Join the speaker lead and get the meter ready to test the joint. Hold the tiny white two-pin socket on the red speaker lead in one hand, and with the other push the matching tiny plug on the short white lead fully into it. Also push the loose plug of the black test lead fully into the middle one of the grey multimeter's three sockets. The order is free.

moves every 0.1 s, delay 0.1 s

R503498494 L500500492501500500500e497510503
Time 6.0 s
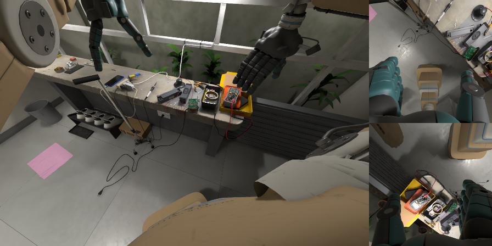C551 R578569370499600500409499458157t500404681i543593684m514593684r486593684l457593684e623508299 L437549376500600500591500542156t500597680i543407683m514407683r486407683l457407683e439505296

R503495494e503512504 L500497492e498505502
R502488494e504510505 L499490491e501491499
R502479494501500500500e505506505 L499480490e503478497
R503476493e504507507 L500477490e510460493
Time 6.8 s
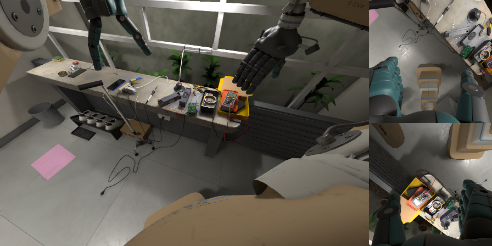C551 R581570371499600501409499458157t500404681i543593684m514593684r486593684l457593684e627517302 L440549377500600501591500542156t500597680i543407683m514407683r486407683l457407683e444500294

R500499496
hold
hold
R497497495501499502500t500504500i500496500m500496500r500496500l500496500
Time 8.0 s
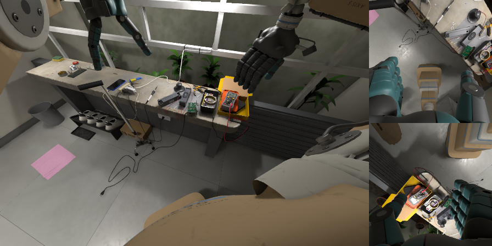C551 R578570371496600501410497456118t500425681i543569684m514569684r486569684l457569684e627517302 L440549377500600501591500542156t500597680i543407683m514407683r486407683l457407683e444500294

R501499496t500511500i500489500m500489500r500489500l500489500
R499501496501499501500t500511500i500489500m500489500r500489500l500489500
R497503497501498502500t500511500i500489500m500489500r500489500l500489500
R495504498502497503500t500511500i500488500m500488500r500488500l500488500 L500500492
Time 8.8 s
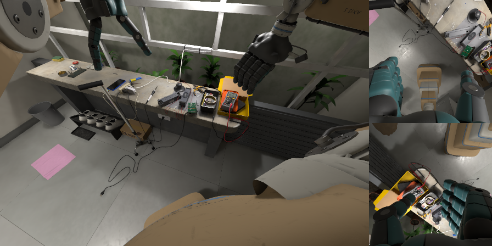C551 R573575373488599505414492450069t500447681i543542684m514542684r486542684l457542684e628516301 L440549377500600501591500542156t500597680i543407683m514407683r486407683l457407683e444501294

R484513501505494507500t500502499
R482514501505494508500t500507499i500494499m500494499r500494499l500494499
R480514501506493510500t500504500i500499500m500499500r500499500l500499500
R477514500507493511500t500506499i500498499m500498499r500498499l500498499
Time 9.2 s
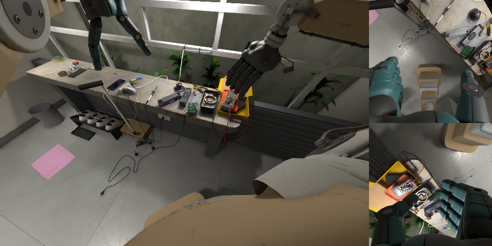C551 R564582375477597509420487441058t500455680i543538683m514538683r486538683l457538683e629520301 L440549377500600501591500542156t500597680i543407683m514407683r486407683l457407683e444501294

R476513499508493511500t500502500i500501500m500501500r500501500l500501500
R473512499508493513500
R472510498508493514500
R470508497509494515500
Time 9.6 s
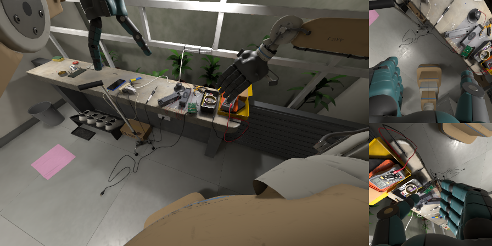C551 R553589377459590516430480431055t500457680i543538683m514538683r486538683l457538683e630521300 L440549377500600501591500542156t500597680i543407683m514407683r486407683l457407683e444501294

R469503497510495517500i500501500m500501500r500501500l500501500
R467498497511497518500
R468493497511499519500
R469488498511501520500
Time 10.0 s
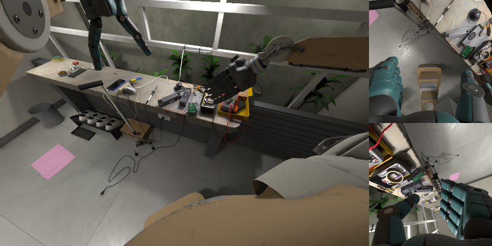C551 R538591377438575525440475424056t500457680i543539683m514539683r486539683l457539683e631524298 L440549377500600501591500542156t500597680i543407683m514407683r486407683l457407683e444501294

R472483500511503521500
R476479502511506522500
R482475505511509522500
R488472509510513521500
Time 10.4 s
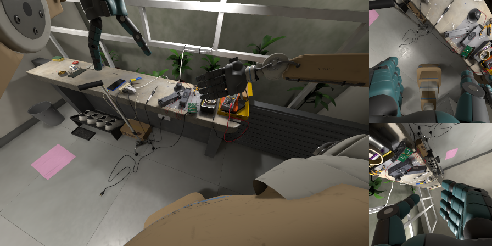C551 R526584379421548539444470423056t500457680i543539683m514539683r486539683l457539683e633528295 L440549377500600501591500542156t500597680i543407683m514407683r486407683l457407683e444501294

R497470513509516520500
R506471516509519519500
R516474518507522517500
R525480520505524515500
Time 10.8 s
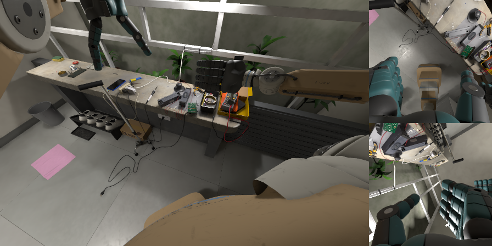C551 R525572387425519563435462434056t500457680i543539683m514539683r486539683l457539683e635536292 L440549377500600501591500542156t500597680i543407683m514407683r486407683l457407683e444501294

R532488520502526512500
R537497518499527509500
R540508513495527505500
R539519506490526503500
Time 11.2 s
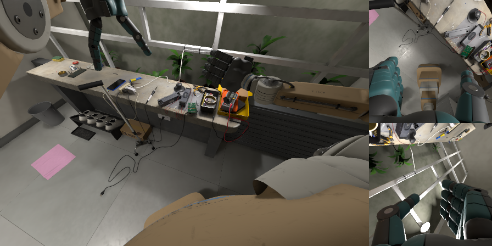C551 R539570397452508587422450462056t500457680i543539683m514539683r486539683l457539683e636547289 L440549377500600501591500542156t500597680i543407683m514407683r486407683l457407683e444501294

R535529499486524500500
R529538490482520497500
R522545482478516495500
R515548475476512494500
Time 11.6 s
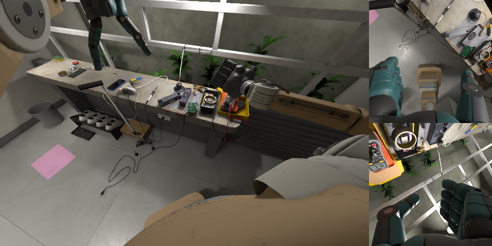C551 R553585396482530594415448500056t500457680i543539683m514539683r486539683l457539683e634560286 L440549377500600501591500542156t500597680i543407683m514407683r486407683l457407683e444501294

R508548468474508493500
R503546464473504492500
R498542464472499491500
R495538466473496491500
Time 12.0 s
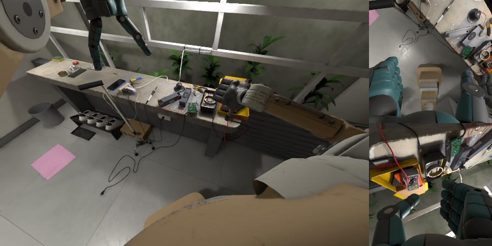C551 R557607383496563577411463526056t500457680i543539683m514539683r486539683l457539683e629574286 L440549377500600501591500542156t500597680i543407683m514407683r486407683l457407683e444501294

R493532471474493491500
R492525480476491492500
R492518492480491493500
R493513503484492494500
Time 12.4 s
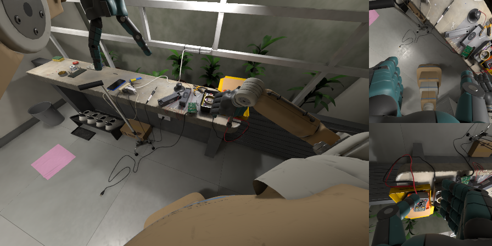C551 R554620373499585553405482526056t500457680i543539683m514539683r486539683l457539683e621585290 L440549377500600501591500542156t500597680i543407683m514407683r486407683l457407683e444501294

R493508509487493496500
R494505511490494498500
R494503512493494498500
R494501511494495498500
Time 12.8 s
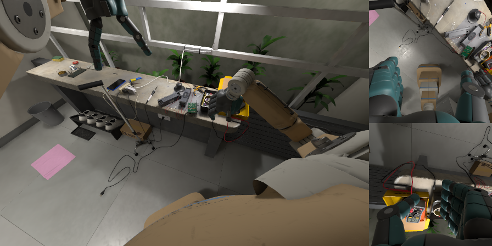C551 R548627376500594534402494517056t500457680i543539683m514539683r486539683l457539683e606593298 L437551378500600501591500542156t500597680i543407683m514407683r486407683l457407683e440503295

R494500509495496499500
R495500507496497500500
R495500505497497500500
R496499504498498499500
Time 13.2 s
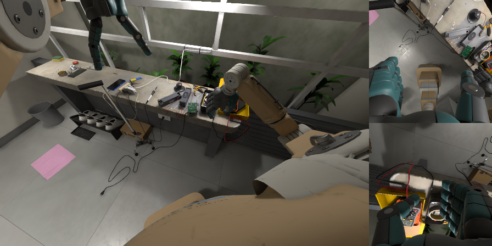C551 R546628380499596527401496512056t500457680i543539683m514539683r486539683l457539683e599595304 L437551378500600501591500542156t500597680i543407683m514407683r486407683l457407683e440502295

R497498502499498499500
R498498500499499500500
hold
R500498499
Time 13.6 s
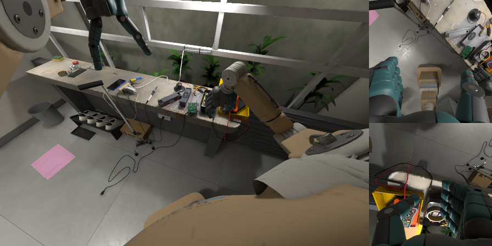C551 R545629381499597524400497509056t500457680i543539683m514539683r486539683l457539683e596596306 L437551378500600501591500542156t500597680i543407683m514407683r486407683l457407683e440502295

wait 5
R499496498
hold
hold
hold
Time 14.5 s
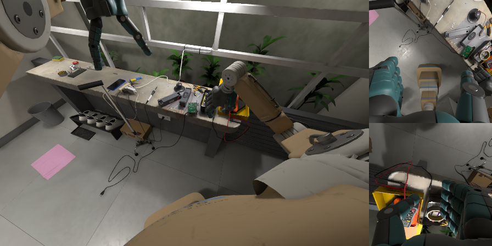C551 R545628381499597524400497509056t500457680i543539683m514539683r486539683l457539683e596596306 L437551378500600501591500542156t500597680i543407683m514407683r486407683l457407683e440502295

R500503500498499500500t500504500i500496500m500496500r500496500l500496500
R500510501495497499500t500505500i500495500m500495500r500495500l500495500
R500517503492495499500
R499522505489494499500t500505500i500495500m500495500r500495500l500495500
R499524505488494499500t500505500i500495500m500495500r500495500l500495500
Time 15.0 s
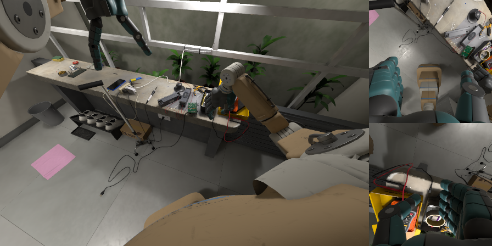C551 R548631382499599517400498504049t500461680i543535683m514535683r486535683l457535683e596596308 L440549377500600501591500542156t500597680i543407683m514407683r486407683l457407683e444501294

R498523505490494499500t500505500
R499519504493496499500t500502500i500499500m500499500r500499500l500499500
R501515504496498499500t500507499i500498500m500498500r500498500l500498500
R501512504t500501500i500499500m500499500r500499500l500499500
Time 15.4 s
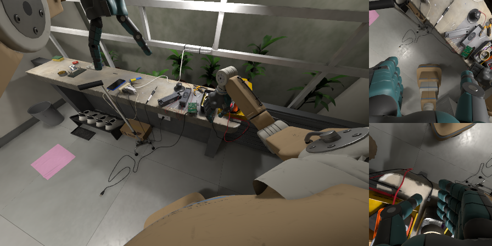C551 R544644384499600501400499496040t500465680i543531683m514531683r486531683l457531683e583599312 L437551378500600501591500542156t500597680i543407683m514407683r486407683l457407683e440502295

R501509503t500505499i500498500m500498500r500498500l500498500
R501506502t500499500i500501500m500501500r500501500l500501500
R501503501i500501500m500501500r500501500l500501500
hold
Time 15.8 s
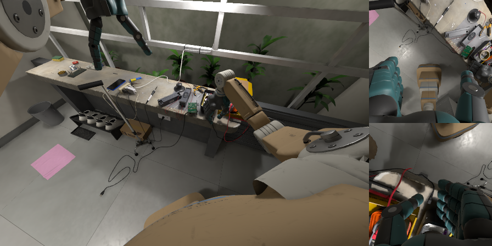C551 R545649386500600499400500496036t500468680i543529683m514529683r486529683l457529683e580600312 L437551378500600501591500542156t500597680i543407683m514407683r486407683l457407683e440502295

hold
hold
R499499499
hold
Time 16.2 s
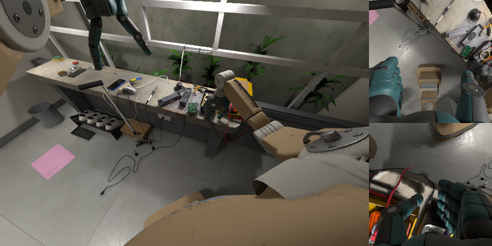C551 R545650387500600500400500496038t500467680i543530683m514530683r486530683l457530683e580600312 L437551378500600501591500542156t500597680i543407683m514407683r486407683l457407683e440502295

R500500498
R500500498
R500500499
R500500499
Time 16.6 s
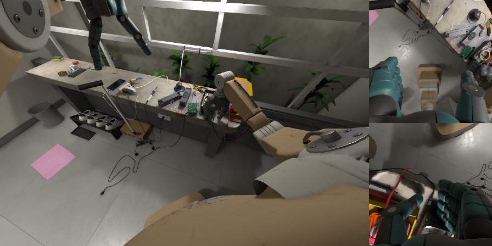C551 R545650387500600500400500496038t500467680i543530683m514530683r486530683l457530683e580601312 L437551378500600501591500542156t500597680i543407683m514407683r486407683l457407683e440502295

R500500499
R500501498
hold
R500500499
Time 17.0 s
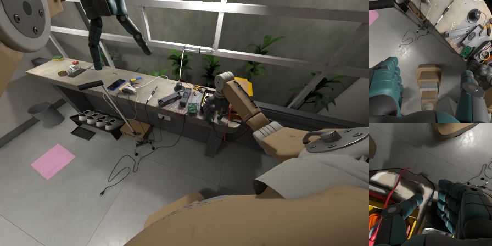C551 R545651387500600500400500496038t500467680i543530683m514530683r486530683l457530683e580601311 L437551378500600501591500542156t500597680i543407683m514407683r486407683l457407683e440502295

R500501499
hold
R500498499
Rl500500501
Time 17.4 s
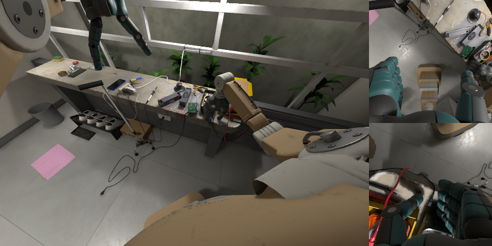C551 R545652387499600500400500496037t500467680i543530683m514530683r486530683l457530683e580601311 L437551378500600501591500542156t500597680i543407683m514407683r486407683l457407683e440502295

hold
R499497498
hold
Rl500500501
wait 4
R500497500t500502500i500497500m500497500r500497500l500497500
R501497501t500508500i500496500m500496500r500496500l500496500
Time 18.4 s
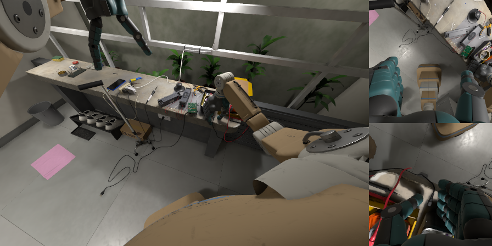C551 R545652387500600500400500496038t500467680i543530683m514530683r486530683l457530683e580601311 L437551378500600501591500542156t500597680i543407683m514407683r486407683l457407683e440502295

Rt500509500i500495500m500495500r500495500l500495500
Rt500504500i500496500m500496500r500496500l500496500
Rt500504500i500496500m500496500r500496500l500496500
Rt500503500i500496500m500496500r500496500l500496500
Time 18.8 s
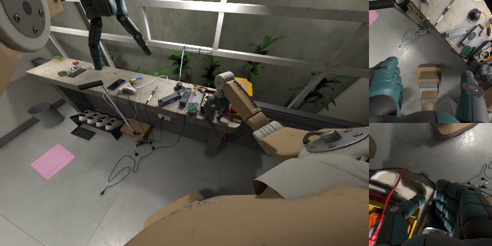C551 R545651387500600500400500496026t500473680i543525683m514525683r486525683l457525683e580601312 L437551378500600501591500542156t500597680i543407683m514407683r486407683l457407683e440502295

Ri500496500m500496500r500496500l500496500
Rt500503500i500496500m500496500r500496500l500496500
Rt500503500i500496500m500496500r500496500l500496500
Rt500503500i500496500m500496500r500496500l500496500
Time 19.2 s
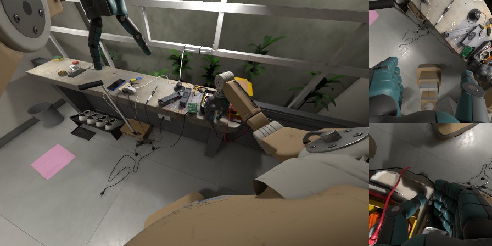C551 R545651387500600500400500496019t500476680i543521683m514521683r486521683l457521683e580601312 L437551378500600501591500542156t500597680i543407683m514407683r486407683l457407683e440502295

Rt500503500i500496500m500496500r500496500l500496500
Rt500503500i500496500m500501500r500496500l500496500
Rt500503501i500496500r500496500l500496500
Rt500503501i500496500r500496500l500496500
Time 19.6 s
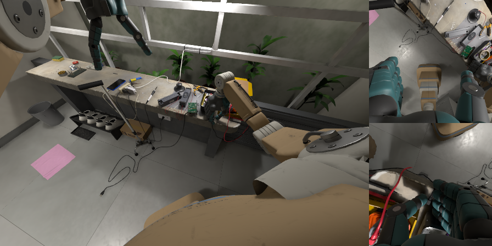C551 R545651387500600500400500496012t500479680i543516683m514516683r486516683l457516683e580601312 L437551378500600501591500542156t500597680i543407683m514407683r486407683l457407683e440502295

Rt500504500i500495500r500495500l500495500
Rt500499500
Ri500495500r500495500l500495500
Ri500495500r500495500l500495500
